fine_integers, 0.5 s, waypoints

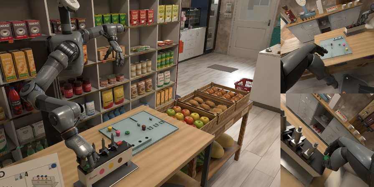R 169 -779 998, 0 1 -100, 70 -72 -1, 18, tips 17 30 123, 25 63 124, 6 66 124, -13 40 59. L 320 -35 1220, -37 -11 -92, -69 69 19, 96, tips 17 13 122, 29 -106 123, 6 -107 125, -18 -107 121. Base. Camera 257 -1512 1616, 16 90 -40, 98 -17 0
16896,-77882,99777,-29026,-11739,16,1836,1701,2959,12300,2495,6269,12383,560,6620,12441,-1328,4044,5908,31978,-3519,121987,10941,-25231,-576,9600,1685,1264,12196,2906,-10598,12349,560,-10690,12459,-1799,-10702,12099,0,0,0

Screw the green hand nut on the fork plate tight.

16702,-77970,99767,-30950,5023,10,415,1907,4876,11693,2405,5464,12139,560,5577,12072,-1332,4172,5660,32010,-3477,122035,10946,-25228,-566,9600,1684,1263,12196,2906,-10597,12349,560,-10689,12459,-1799,-10703,12099,0,0,0
